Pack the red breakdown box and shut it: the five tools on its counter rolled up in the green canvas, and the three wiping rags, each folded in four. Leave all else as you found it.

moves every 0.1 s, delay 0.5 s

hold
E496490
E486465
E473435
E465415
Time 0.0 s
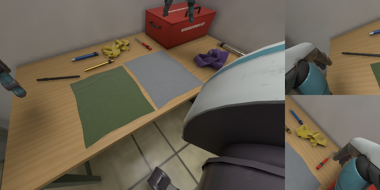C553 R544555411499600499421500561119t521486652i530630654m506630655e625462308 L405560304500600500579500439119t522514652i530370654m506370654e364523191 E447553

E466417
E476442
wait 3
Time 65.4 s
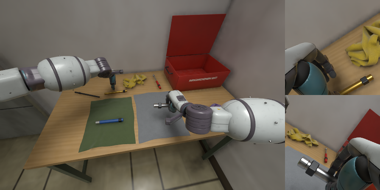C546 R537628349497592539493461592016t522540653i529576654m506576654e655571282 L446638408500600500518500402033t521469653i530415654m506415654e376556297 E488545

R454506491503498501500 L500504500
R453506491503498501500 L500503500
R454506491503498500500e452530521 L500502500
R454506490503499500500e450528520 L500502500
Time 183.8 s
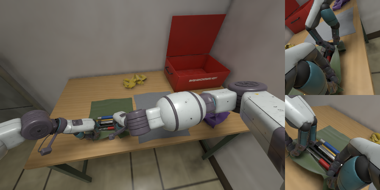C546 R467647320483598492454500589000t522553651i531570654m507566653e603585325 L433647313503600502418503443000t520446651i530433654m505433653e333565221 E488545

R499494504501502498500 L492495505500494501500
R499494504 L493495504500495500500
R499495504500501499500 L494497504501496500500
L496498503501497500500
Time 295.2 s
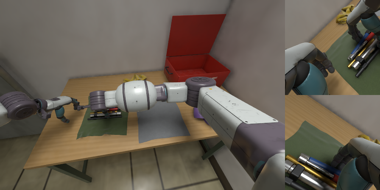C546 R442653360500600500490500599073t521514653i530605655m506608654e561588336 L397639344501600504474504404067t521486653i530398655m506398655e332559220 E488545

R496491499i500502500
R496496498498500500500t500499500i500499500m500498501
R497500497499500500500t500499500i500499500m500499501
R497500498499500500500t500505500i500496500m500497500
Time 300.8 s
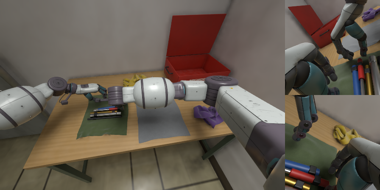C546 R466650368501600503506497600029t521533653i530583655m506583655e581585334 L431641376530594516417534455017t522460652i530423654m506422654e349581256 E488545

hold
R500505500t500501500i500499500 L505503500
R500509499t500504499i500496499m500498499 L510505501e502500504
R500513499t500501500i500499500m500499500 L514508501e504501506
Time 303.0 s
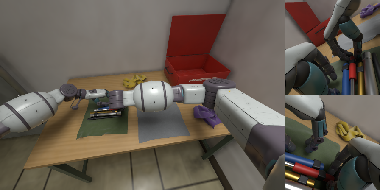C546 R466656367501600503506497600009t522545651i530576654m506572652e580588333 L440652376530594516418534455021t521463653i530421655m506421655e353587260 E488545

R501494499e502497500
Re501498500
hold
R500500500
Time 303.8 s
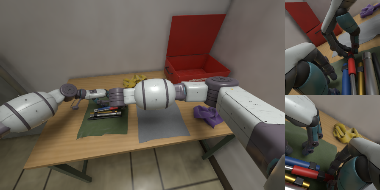C546 R468652367501600503506496600006t521546651i531576655m506569652e581586334 L440652376530594516418534455021t521463653i530421655m506421655e353587260 E488545

hold
R500499500
Rt503515495i498484495m500499500
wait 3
R501500498500501501500t504513496i500485495
R501499496500502501500t504512496 L500500499
R501499495500504500500t503512497i500486496m500501501 L501500497
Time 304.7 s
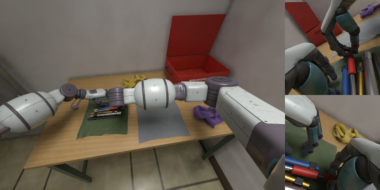C546 R468651367501600503506497600006t521546651i530576655m506569652e581585334 L440652376530594516418534455021t521463653i530421655m506421655e353587260 E488545

R501498494500504500500t503511497 L501500496
R501499493500504500500i500487496 L501501496
R502499494500504500500t503509497i500488496m500501500 L501501496
R501500495500504500500t502507498i499490497 L501500495
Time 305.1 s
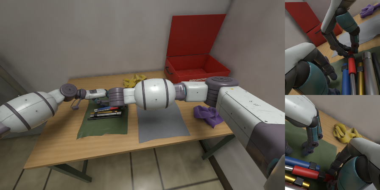C546 R468651367500600503506497600006t520546651i529576655m506568652e582586333 L440652376530594516418534455021t521463653i530421655m506421655e353587260 E488545

R501500496t502506498i499491497m500502500 L501500493
R501500496500502500500i499492498m500502501 L501500492t500501500e496496496
R501500496500503500500 L501500492e496496496
R501500497t503508497m501500500 L501500494e497497497
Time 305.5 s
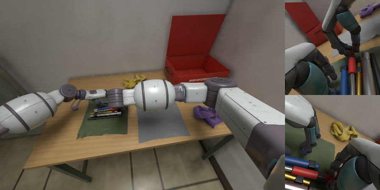C546 R468651365500600503512497599007t521546652i530576655m506569653e581587333 L440652375530594516418534455021t521463653i530421655m506421655e353587259 E488545

R500500498500502499500t503508498i500492497m500499500 L500500496
Rt503509498 L500500498t501501500
R500500499t503510498i500491497m500499500
hold
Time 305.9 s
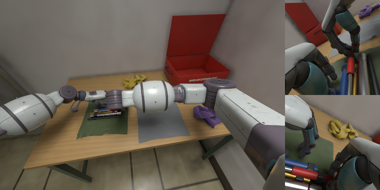C546 R469651363500600504516496599008t521545652i530575655m506571653e580588333 L441652372530594516418534455021t521463653i530421655m506421655e352586257 E488545

Rt503508498 L501500499
Rt503506498i499492498 Lt502502501
Rt502504499i499494499m500501501
R500501500t502503499e501497501 L500500498
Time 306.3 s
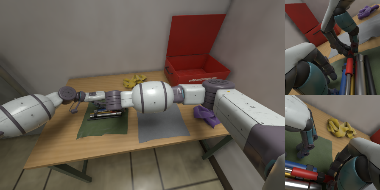C546 R469651362501600503519496598008t521545652i530575655m506571653e579589333 L441652371530594516418534455021t520463653i530421655m506421655e350585256 E488545

R500502500t502503499i500495498m500501500
R500503500t502502500i500496499m500501500
Rt501501500i500499500 Lt503501500
R500502500t500501500i500500501m500499500
Rt500500499i500501500m500500501
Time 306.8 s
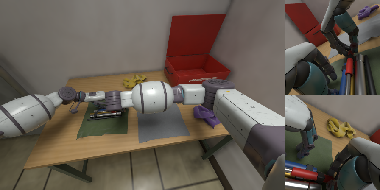C546 R469651361501600503519496598008t521545653i530575655m506571653e579589333 L441652370530594516418534455022t521463653i530421655m506421655e351585256 E488545

Rt500499500m500501500
Ri500501499m500502500
Rt500498500i500502500m500502500
Rt501496500i499505500m500504500
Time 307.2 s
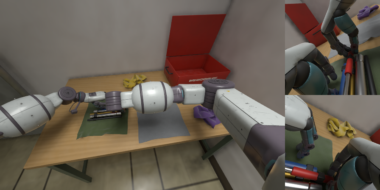C546 R469652362501600503519496598009t521544653i530575656m506572654e579588333 L441652370530594516418534455022t521463653i530421655m506421655e350585256 E488545

Ri499505500
Ri500503500
Rm500502500
Rt500497500i500501499m500504500
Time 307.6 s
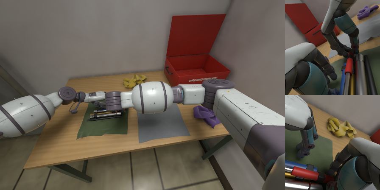C546 R469652362501600503519496598011t520543653i530576655m506572654e579588333 L441652370530594516418534455022t522463653i530421655m506421655e350585256 E488545

Ri500500499
Lt501501500
hold
Rt500497500i500502500m500503500
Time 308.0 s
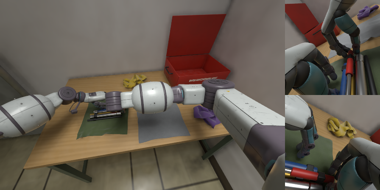C546 R469652362501600503519496598020t521539653i530581655m506576654e579588333 L441652370530594516418534455022t522463653i530421655m506421655e350585256 E488545

hold
hold
Lt501501501
R500498500t501497500i500502500m500503500
R500497500
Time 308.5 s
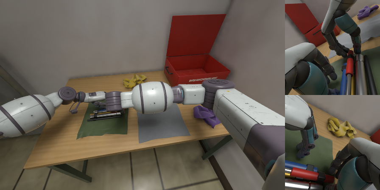C546 R469652362501600503519496598024t521536653i530581655m506580654e579588333 L441652370530594516418534455022t522463653i530421655m506421655e350585256 E488545

R500497500i500502500
hold
R500499500
hold
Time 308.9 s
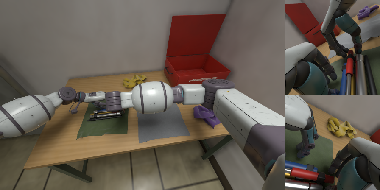C546 R469652362501600503519496598029t521533653i530583655m506583654e579588333 L441652370530594516418534455022t522464653i530421655m506421655e350585256 E488545

Lt501500500
Rt500499500i500501500m500501500 Lt501501500i500499500m500499500
R502499500 L500500502
R504498500t500497500i500502500m500502500 L500499504
R506497501 L500498506t500503500i500499500m500499500
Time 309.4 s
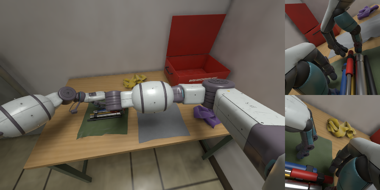C546 R469651362501600504519496598034t522531653i530586655m506586654e579588333 L441652370530594516418534455022t522464654i530421655m506421655e350585256 E488545

R506495501499499501500i500502500m500502500 L499495507t499501500
R506490499499497501500t500497500i500503500m500504500 L496490508500498501500t499503500i500496500m500496500
R504486497500494500500i500502500m500502500 L493483508499495502500t499500500i500499500m500499500
R502483495500492500500t500496500i500504500m500504500e511486502 L491478505499491503500t500503500i500496500m500496500
R502484494499491500500i500502500m500502500 L490477503498489503500t500501500i500499500m500499500
R502486495499492500500t500497500i500503500m500503500 L491481500498490503500t500504500i500497500m500497500
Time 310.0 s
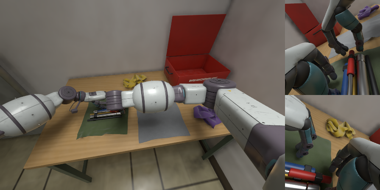C546 R470650362501600504519496598038t521528653i530587655m506587654e580588333 L441652371530594516418534455024t522465654i530420655m506420655e351585257 E488545

R501491496499493500500m500501500 L493486500498493503500i500498500m500498500e492478499
R500495499i500501500 L496493500499496502500
hold
hold
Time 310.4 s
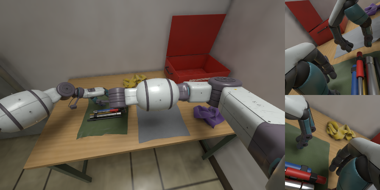C546 R472646361501600503512497599045t521526653i530591655m506591654e585584333 L438646374527595517420532449029t521467654i530417655m506417655e349580257 E488545

L500499500
hold
R500499498500497500500 L499499497500501500500t500501500i500499500m500499500
R500498494500493500500 L495498492499503501500
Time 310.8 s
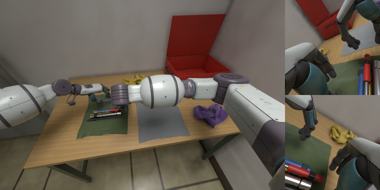C546 R472641359500600502502498600050t521523653i530593655m506593654e588581333 L435640374521596517425527440035t521470654i530414655m506414655e346572257 E488545

R499497490500488500500t500499500i500501500m500501500 L490497485498505502500t500502500i500498500m500498500
R498496485500484500500e515490498 L487496480497507504500i500498500m500498500
R498496484500480500500m500501500 L486496476497509504500t500502500i500498500m500498500
R498496483500479500500 L485496476497509504500t500502500i500498500m500498500
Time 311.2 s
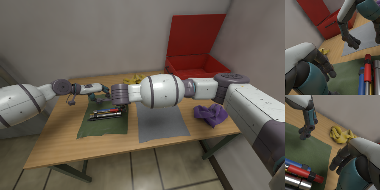C546 R472641359500600502502498600050t521523653i530593655m506593654e588581333 L435640374521596517425527440035t521470654i530414655m506414655e346571257 E488545

R499498483499479500500t500499501i500501500m500501500 L486499476497509504500t500502500
R498498483499479500500 L487499476497508504500t500503500i500498500m500498500
R497499484499479500500t500499500i500501500m500501500e516490496 L489499476497508504500e494492490
R497499484499479500500e514490497 L490499476497508504500t500503500i500498500m500498500e494491490
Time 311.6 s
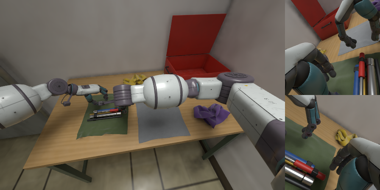C546 R472640355500600502487498599051t521522653i530594655m506594654e592579333 L432639369519597514421524444039t521472654i530412655m506412655e344570253 E488545

R497499484499480500500i500501500m500501500e514490497 L491499477497508504500m500498500
R497500483499480501500e513492496 L492501476497508504500i500498500m500498500
R497500484500479501500e511491497 L493500477498507503500t501501500i500498500m500498500
R497502484500479500500e509492498 L494501477498507503500t501502500i500498500
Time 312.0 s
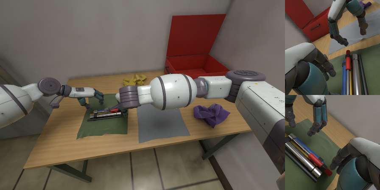C546 R471639349500600502459498591053t521521653i530595655m506595654e598576331 L426638359515598509413518454043t521474654i530410655m506410655e341569248 E488545

R496503484499479500500t500499500e507492499 L496502477498507503500i500498500m500498500
R496503485499479500500e505490500 L495503478498507503500t500502500
R496506485499479500500 L496506477498507503500t500502500i500499500
R496507485499480500500 L496507477499507503500i500499500m500499500
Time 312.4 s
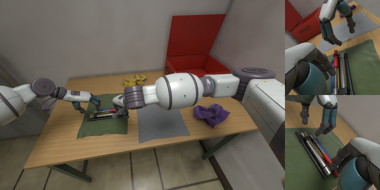C546 R470638342500600502435498576054t521521653i530596655m506596654e603572330 L422638350510599505408512463048t521476654i530408655m506407655e339566244 E488545

R495507486499480500500i500501500m500501500 L497507477499506503500i500499500
R495509485499479499500 L497509477499506502500
R494510485499479499500 L499510478499506502500t500501500i500499500m500499500
R494511485499479499500e489487507 L499511478499506502500
